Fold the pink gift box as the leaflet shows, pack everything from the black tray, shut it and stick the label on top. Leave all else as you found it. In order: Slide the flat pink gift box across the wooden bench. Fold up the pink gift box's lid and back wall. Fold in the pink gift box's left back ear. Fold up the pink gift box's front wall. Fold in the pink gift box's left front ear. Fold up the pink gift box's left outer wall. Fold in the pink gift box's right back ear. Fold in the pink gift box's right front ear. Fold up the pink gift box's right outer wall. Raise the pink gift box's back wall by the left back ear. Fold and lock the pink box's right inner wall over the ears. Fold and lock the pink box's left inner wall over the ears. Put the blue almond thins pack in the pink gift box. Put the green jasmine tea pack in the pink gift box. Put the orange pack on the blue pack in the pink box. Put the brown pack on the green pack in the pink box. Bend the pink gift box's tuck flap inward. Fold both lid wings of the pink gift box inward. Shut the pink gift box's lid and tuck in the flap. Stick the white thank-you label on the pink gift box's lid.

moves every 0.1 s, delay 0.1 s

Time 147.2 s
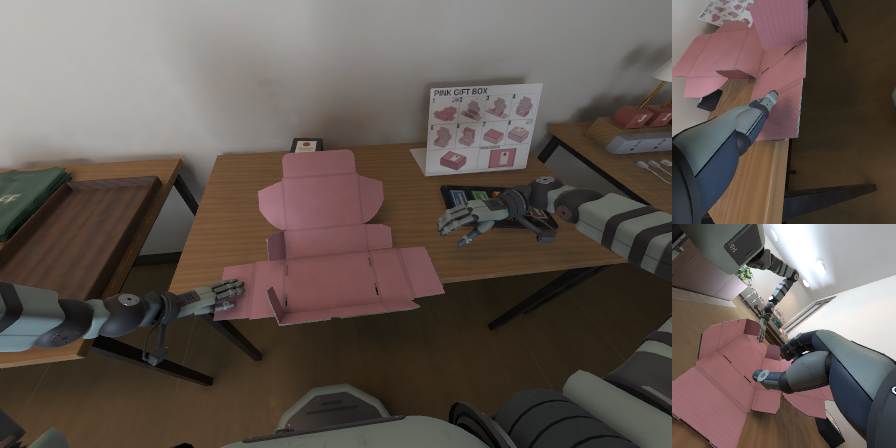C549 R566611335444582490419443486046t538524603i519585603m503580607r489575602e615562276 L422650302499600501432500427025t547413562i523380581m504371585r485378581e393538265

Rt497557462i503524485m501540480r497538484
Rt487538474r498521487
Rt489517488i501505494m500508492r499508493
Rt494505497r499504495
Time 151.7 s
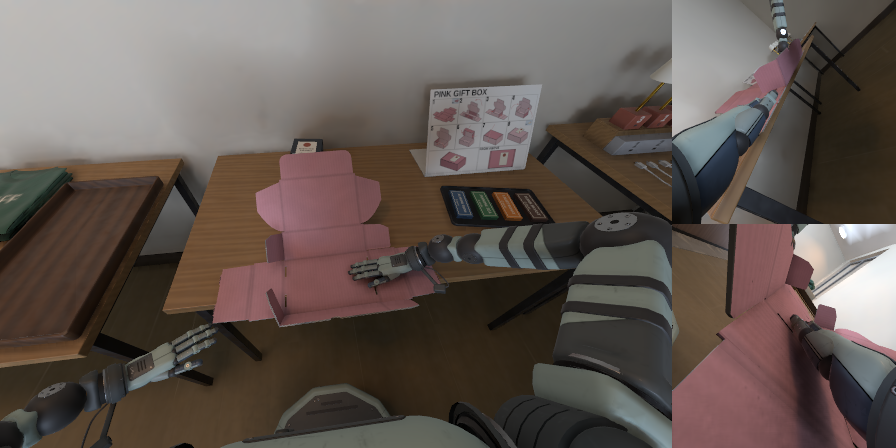C549 R529658330470596501405471494026t546587562i523621579m504631583r485622581e599569299 L418654277535590526428544446025t547413562i523380581m504371585r486378581e374558240

Rm499484515r500491509 L501506499501499500500
Ri499492509 L503516497501496499500
Rm499483516 L506525499501494499500
L507531506502492499500
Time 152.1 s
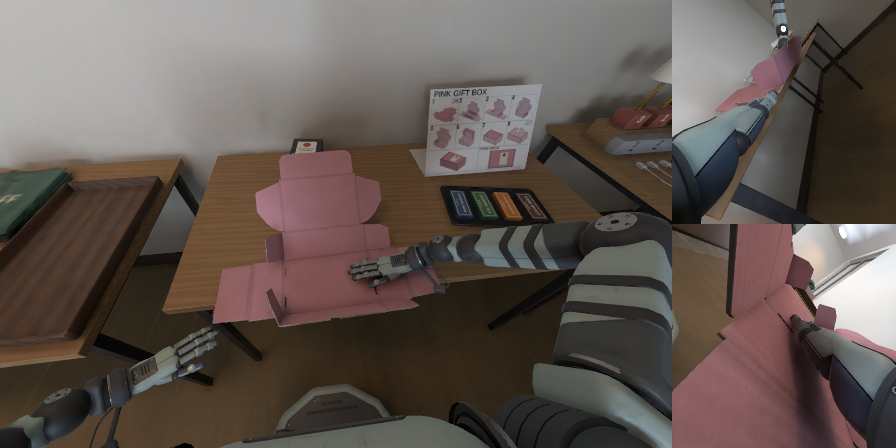C549 R529658329470596501405470494026t546587562i523621580m504630584r485622581e599568299 L419658277535589528431545444025t547413562i523380581m504371585r486378581e373561238

Ri499492509m500483516 L507524518501493499500
Ri499493508m500482516 L505506531
Ri499492508 L504484534500501500500e500496502
Ri499491509m500482516e495500504 L504468524500504500500e503473515
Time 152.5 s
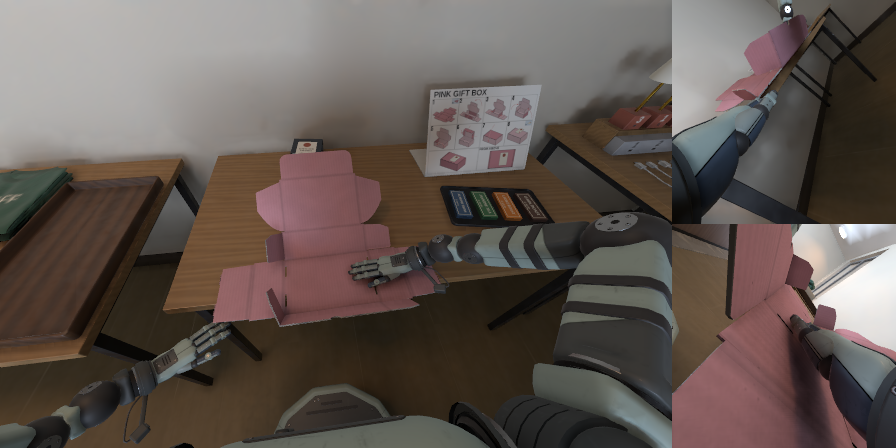C549 R529658330470595501405470494026t546587562i522621581m503630584r485622582e599569299 L421664286534588532435547440025t547413562i523380581m504371585r486378581e371574231

L505460515500508500500
Rm499482516 L507459515500512500500
Rm500481516r501492508 L511461518500515499500
L516463520500517499500i499499500
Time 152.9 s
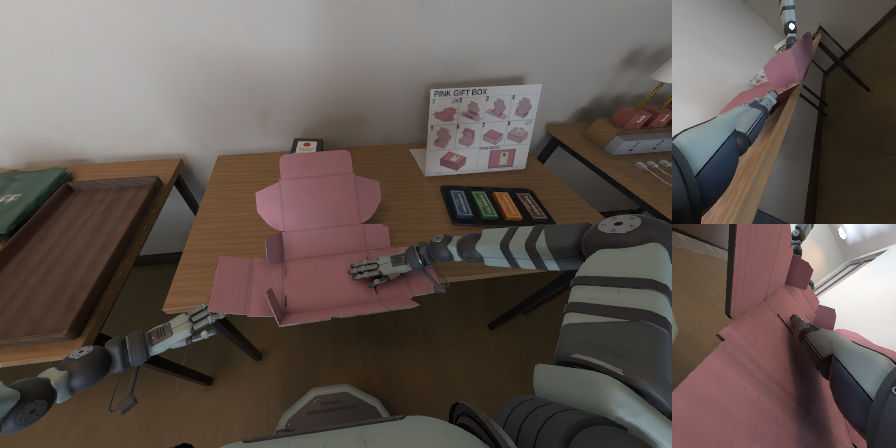C549 R529658330470595501405470494025t546587562i522621581m503630585r485621582e599569298 L423648293538589527428546449024t547413562i523380581m504372586r486378581e374560238

L521467521500518500500
Rm500481516 L526471521500518500500
Rr501493507 L530476520500517499500m499498498
L534481519500515499500
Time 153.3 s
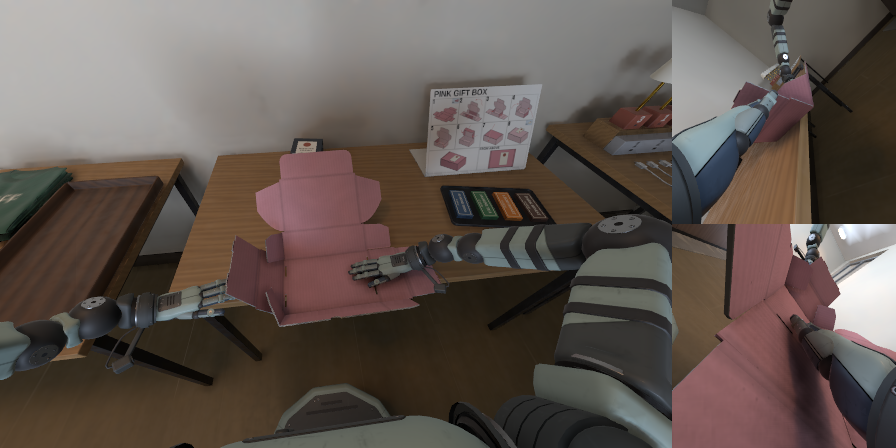C549 R529658330470595501405470494025t546587562i522620581m504629585r485621583e600569298 L432635301544588517417547469024t547413562i522379581m504372587r486378581e378551246

L538489516500512500500
L541497513500508500500
L542504510500504500500m499499499
Rr501493506 L542507508500502500500m499499499
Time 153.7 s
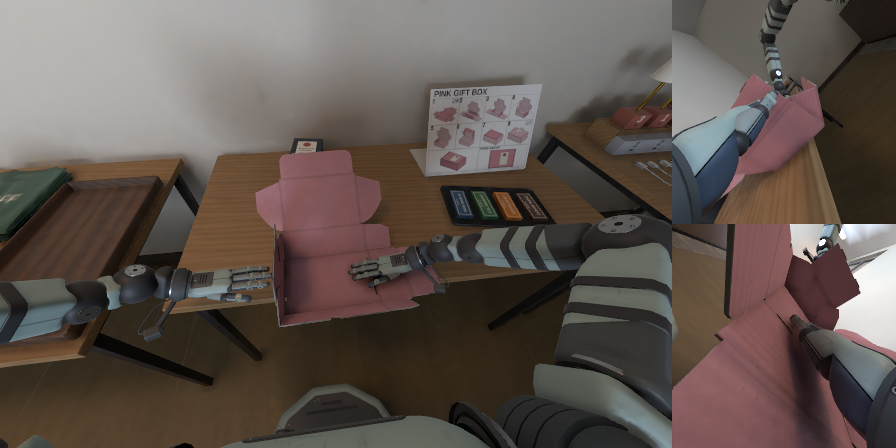C549 R529658329470595501405470493025t546587562i523620581m504629585r485621583e599569298 L448632306546588509413547482025t547413562i522379581m504370585r486378581e382550258

Rm500481517r501494506 L539507507m499499499
L533505505500501500500
Rr501493507 L518502503m500500499
Ri499492509m499480517r500494506 L497497501500500502500
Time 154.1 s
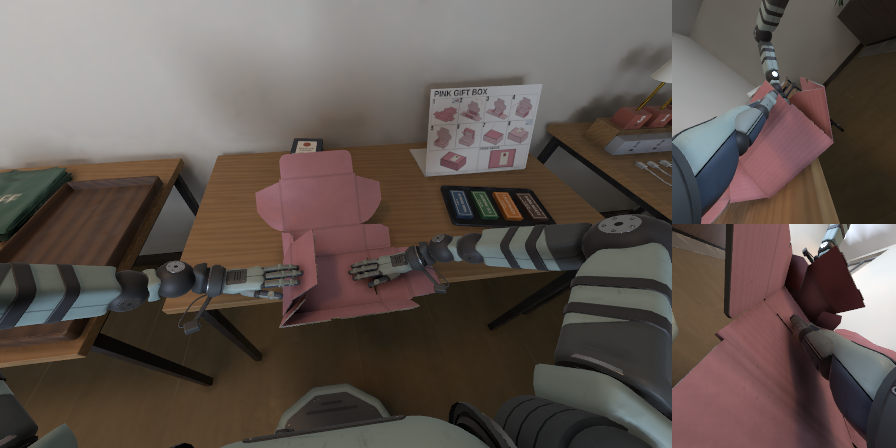C549 R529658329470595500405470494025t546587562i523621581m504630585r485621582e600569298 L463634309546588508413547484026t547413562i522379581m502369583r486378581e388552269

L476491499500499504500
L461487497499499507500m500502502e490482471
Ri499490510 L453485497498499508500m500504504
Ri499489510 L450482497498500508500m500504505
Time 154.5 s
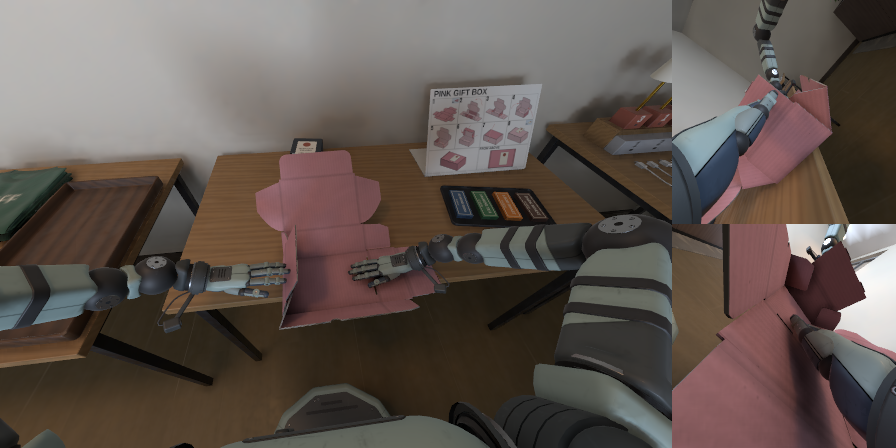C549 R529658329470595500405470493025t546587562i522621581m503630585r485621582e599569298 L451630308541591508411542483026t547413562i522379581m503369583r486378581e386548264

L450480498498499510500
Ri499491509m500481516 L452477499497499513500m500500501
Ri499492508 L454473500496499515500
Rr501495506 L457470502496499515500m500499499
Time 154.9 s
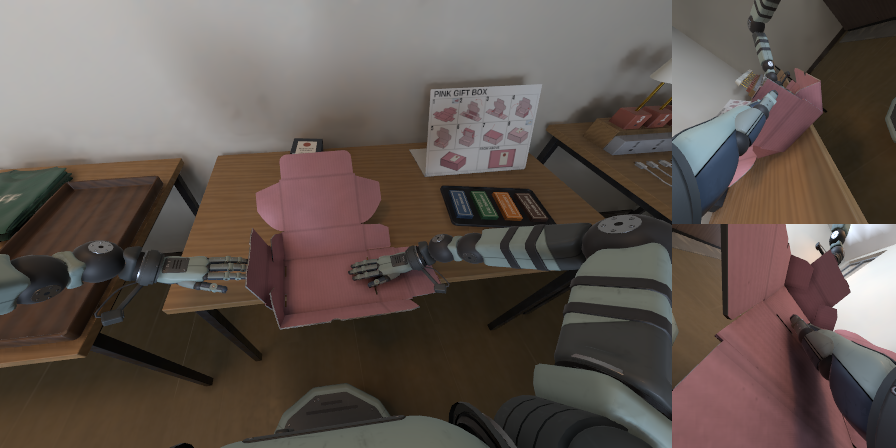C549 R529658329470595500405470493025t546587562i522620582m503629585r485621583e600569298 L431622307527596506406527481024t547413562i522379581m504372587r486378581e386538251

Ri499493507 L471468504496498516500
Rr501495506 L494465507496497516500
Rm500480516r501494506 L519465510496496515500
Rr501493507 L536468512497495513500
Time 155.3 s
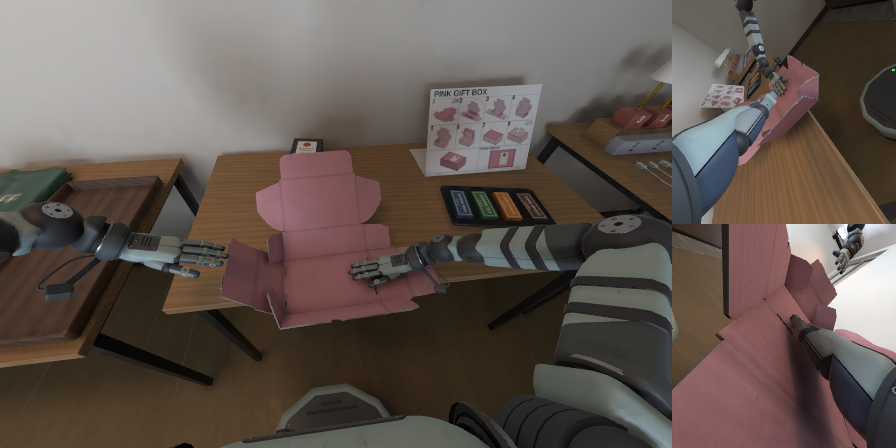C549 R529658329470595500405470494025t546587562i522621581m504630585r485622582e600569298 L422608309505600501403505476025t547413562i522379581m504371586r486378581e395525246

Ri499492508 L546478513497495510500
Rm500480516r501494505 L551491513498495505500
Rm500480516r501496504 L553501513499496502500
Rm500479517r501495505 L552504513500496501500
